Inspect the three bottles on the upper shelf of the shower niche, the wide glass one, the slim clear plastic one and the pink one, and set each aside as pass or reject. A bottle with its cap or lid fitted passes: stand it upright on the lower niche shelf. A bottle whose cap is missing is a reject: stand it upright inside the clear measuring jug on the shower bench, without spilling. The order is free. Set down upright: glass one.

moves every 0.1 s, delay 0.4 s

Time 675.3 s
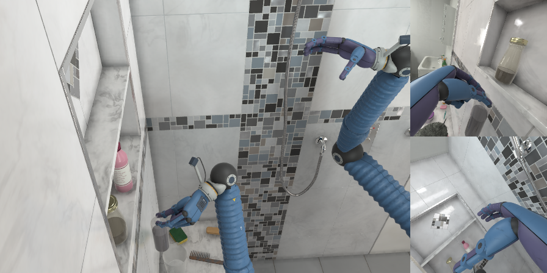C543 R583633477415506449448482584116t515473639i523611642m506611642r489612637e639753511 L467738423412546494502518598007t517475644i516443642m506462568r490464558e540826396

L500548525501508499500e513530489
L500547525500507500500e512528488
L499548524500507500500e515528490
L499547524500507500500e518526493
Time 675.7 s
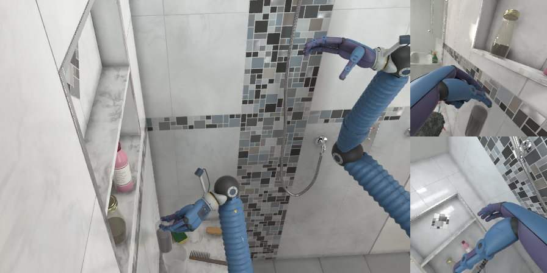C543 R583633477415506449448482584116t515473639i523611642m506611642r489612637e639753511 L467759434411546504514518597007t517475644i516443642m506462568r490464558e546841392

L499547525500507500500e511522489
L499547525501506500500e509519489
L498548525501506500500e512518491
L498547526500506500500e515517495
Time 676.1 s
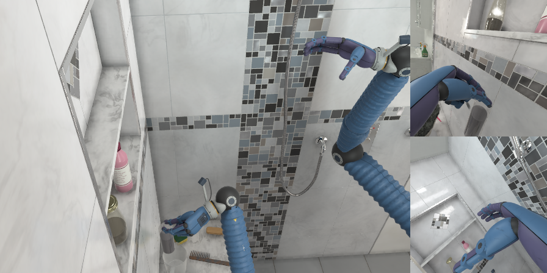C543 R583633477415506449448482584116t515473639i523611642m506611642r489612637e639753511 L467778445412547513523518596007t517475644i516443642m506462568r490464558e551853388

L499547525500506500500e514516496
L500547526500506499500e502511489
L499547526500506499500e496507487
L497546524500506500500e501507491
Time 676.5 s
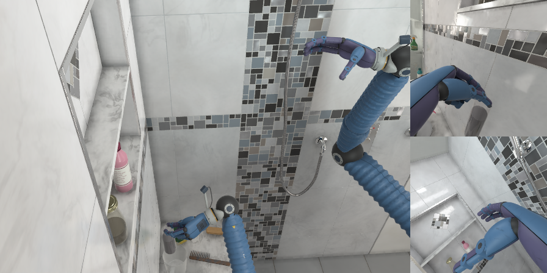C543 R583633477415506449448482584116t515473639i523611642m506611642r489612637e639753511 L466801458414546522533518593007t517475644i516443642m506462568r490464558e556862383

L498548525501507500500e509510497
L499547526501507500500e511508500
L499546526500506500500e509505502
L499546526500506500500e508503503
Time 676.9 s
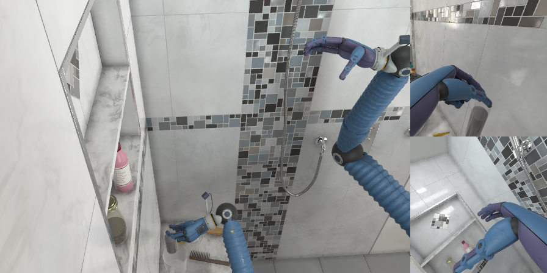C543 R583633477415506449448482584116t515473639i523611642m506611642r489612637e639753511 L465822470416547528540518590007t518475644i516443642m506462568r490464558e558867379

L498546525500506499500e507503504
L498541522500506499500e501499503
L499534519501505500500e491494499
L499523513501504500500e491493500
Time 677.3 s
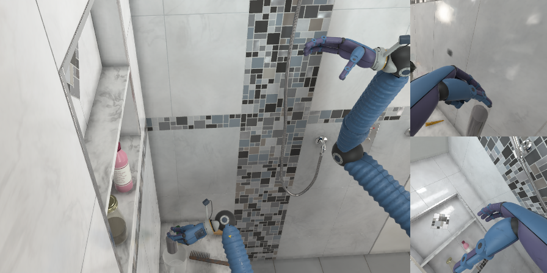C543 R583633477415506449448482584116t515473639i523611642m506611642r489612637e639753511 L465843482419547535548518586007t518475644i516443642m506462568r490464558e562870378

L499514507e497496502
L500505503
hold
hold
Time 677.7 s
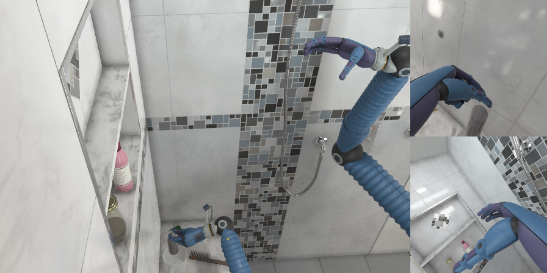C543 R583633477415506449448482584116t515473639i523611642m506611642r489612637e639753511 L464860491422547541554518582007t517475644i516443642m506462568r490464558e563870379

hold
hold
hold
hold
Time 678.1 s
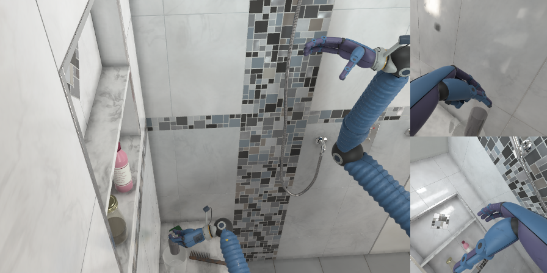C543 R583633477415506449448482584116t515473639i523611642m506611642r489612637e639753511 L464866495423547543556517581007t517475644i516443642m506462568r490464558e562870379

L500498500
hold
L500497499
hold
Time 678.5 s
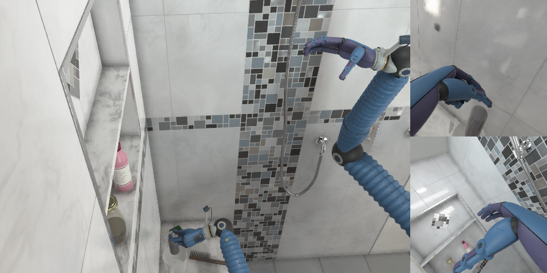C543 R583633477415506449448482584116t515473639i523611642m506611642r489612637e639753511 L464866495423547543556517581007t518475644i516443642m506462568r490464558e562870379

hold
L502507497
L503518495
L503530495
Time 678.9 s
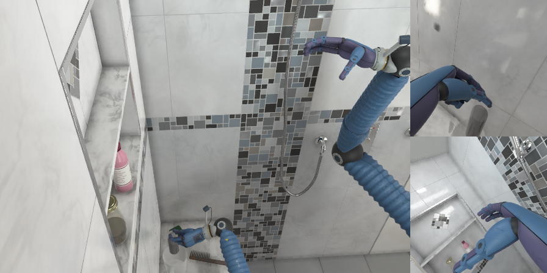C543 R583633477415506449448482584116t515473639i523611642m506611642r489612637e639753511 L464866495423547543556517581007t518475644i516443642m506462568r490464558e562870379

L501535497500500501500
L501539499
L501539499e504502501
L501540498e503501502
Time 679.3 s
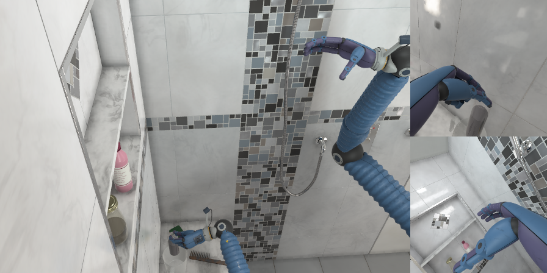C543 R583633477415506449448482584116t515473639i523611642m506611642r489612637e639753511 L464868495423547543556517581007t518475644i516443642m506462568r490464558e563871378

L500539498e504500503
L500533498e505499505
L500526499e503497506
L501517499e499496505
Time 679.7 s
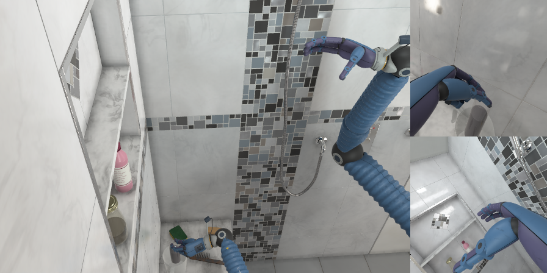C543 R583633477415506449448482584116t515473639i523611642m506611642r489612637e639753511 L465886494423546543556518581007t518475644i516443642m506462568r490464558e565874377

L501510499e497495503
L500504498e497495503
hold
hold
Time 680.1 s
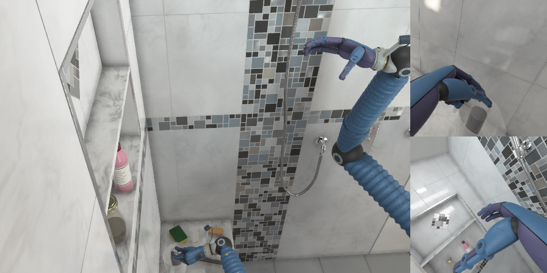C543 R583633477415506449448482584116t515473639i523611642m506611642r489612637e639753511 L464901494423546543556518581007t517475644i516443642m506462568r490464558e567874378

hold
Lt502483500i501516494
Lt500494500i500506498m500500499
Lt500501500i501500500m500500499
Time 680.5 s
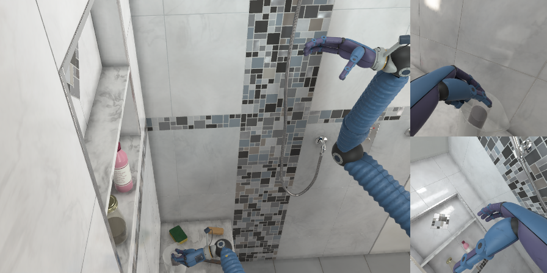C543 R583633477415506449448482584116t515473639i523611642m506611642r489612637e639753511 L464905494423546543556518581007t518475644i516443642m506462568r490464558e566873378

Li501500500m500500499
Lt500501500i501500500m501500500
Lt500501500i500500499m501500500
Lt500503500i500497499m500500499
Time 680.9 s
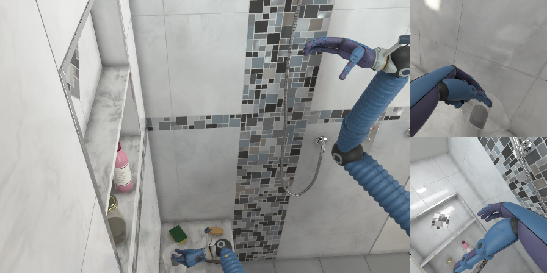C543 R583633477415506449448482584116t515473639i523611642m506611642r489612637e639753511 L464905494423546543556518581008t518475645i515442642m506462568r490464558e566873378

Lt498507500i500493499m500500502r500502503
Lt497511500i499489500m500504505r500502506
Lt497511499i499490500m500502505r501502506
Lt498506499m500501504r501501507
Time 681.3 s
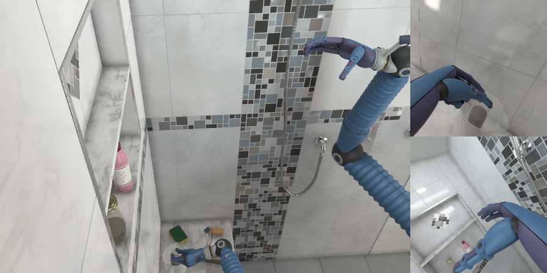C543 R583633477415506449448482584116t515473639i523611642m506611642r489612637e639753511 L464905494423546543556518581011t518477645i516441643m507462568r490464558e566873378

Li500498500m500503506r501502506
L501497498t498501500m500503506r500502505
L505490494m500502505r500501503
L510482489m500500503
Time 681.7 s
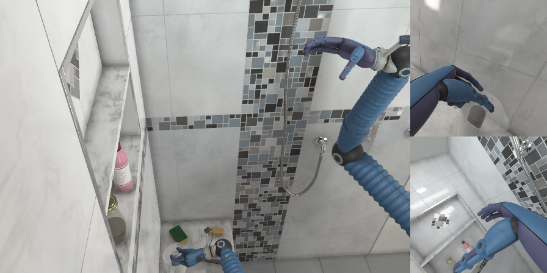C543 R583633477415506449448482584116t515473639i523611642m506611642r489612637e639753511 L464905494423546543556518581024t517487645i515430642m507465571r491466563e566873378

L515472485
L520463486m500500503
L524456490
L526452494e502504495
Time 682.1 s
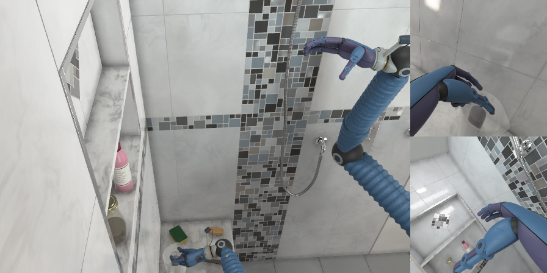C543 R583633477415506448448482584116t515473639i523611642m506611642r489612637e639753511 L465903493423547543556518581027t516490644i515428642m506467575r491469570e566874376

L525453497m501500503e501501499
L522459498e501500502
L516470499e501499504
L510480499m500500503
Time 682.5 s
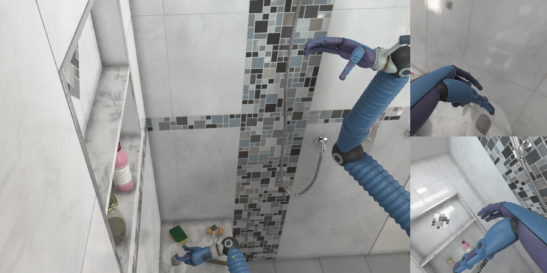C543 R583633477415506449448482584116t515473639i523611642m506611642r489612637e639753511 L473890488423547543556518581028t516489644i515428642m506466577r491468570e568880369

L505489499
L502495499
hold
hold
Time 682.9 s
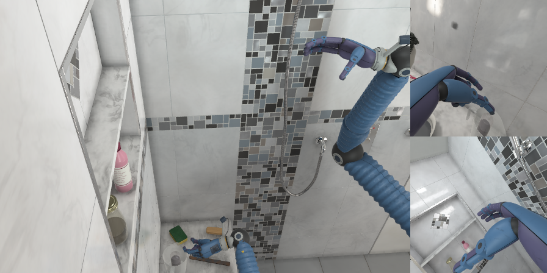C543 R583633477415506448448482584116t515473639i523611642m506611642r489612637e639754511 L482874487423547543556518581028t516490644i515428642m507466577r491468570e568881368

hold
hold
hold
hold
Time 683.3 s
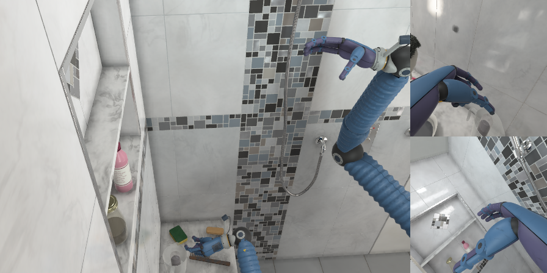C543 R583633477415506449448482584116t515473639i523611642m506611642r489612637e639753511 L484871487423547543556518581028t516490644i515428642m506466578r491468570e569881368

hold
hold
hold
hold
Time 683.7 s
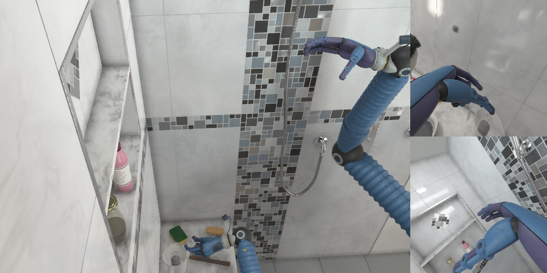C543 R583633477415506449448482584116t515473639i523611642m506611642r489612637e639753511 L484871487423546543556518581028t516490644i515428642m506466578r491468570e569881368

hold
hold
hold
hold
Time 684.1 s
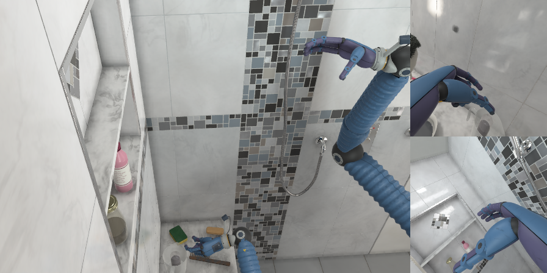C543 R583633477415506449448482584116t515473639i523611642m506611642r489612637e639753511 L484871487423546543556518581028t516490644i515428642m506466578r491468570e569881368

done
